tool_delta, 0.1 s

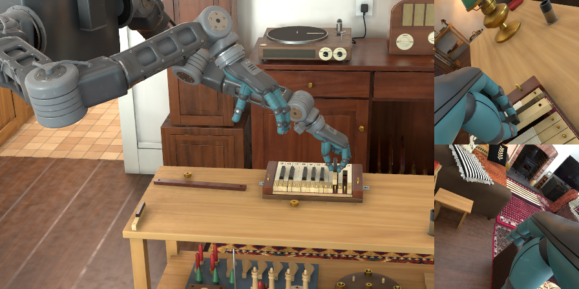R 71 553 1427, 0 100 0, 86 0 -50, 96, tips 15 -12 123, 21 106 124, 4 106 125, -13 107 122. L 323 935 2000, 3 100 6, -98 2 17, 7, tips 15 -36 125, 23 -58 125, 6 -58 125, -10 -43 56. Base. Camera 1019, -2 39 92, 100 4 0

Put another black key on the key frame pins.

R500500500 L501499502500501501493t501487496i500507497m500506497r500500500
